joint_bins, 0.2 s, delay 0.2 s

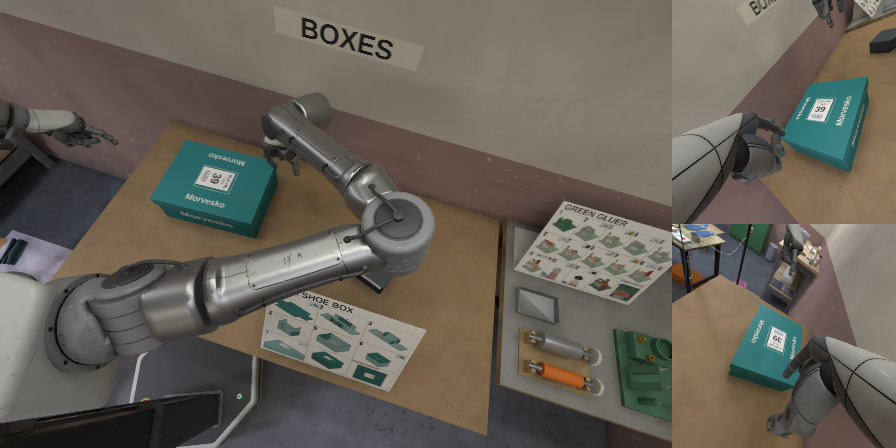R joints 47 99 -52 122 107 -54 -25, 486 -445 363, -9 -15 -99, 53 83 -17, 38, tips 12 13 134, 16 89 136, 7 47 80, -11 43 71. L joints 100 62 -122 122 41 -18 63, 572 94 334, 1 0 -100, -61 80 -1, 0, tips 27 -85 102, 31 -119 131, 5 -44 70, -11 -40 63. Torso joints 870. Base. Camera -40 -490 1062, 44 -11 -89, -7 -99 9

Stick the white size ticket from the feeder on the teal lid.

128 129 128 129 128 128 128 94 128 128 128 128 128 128 128 128 128 128 128 128 128 129 128 129 127 128 128 0 128 128 128 128 128 128 128 128 128 128 128 128 128 128 128 128
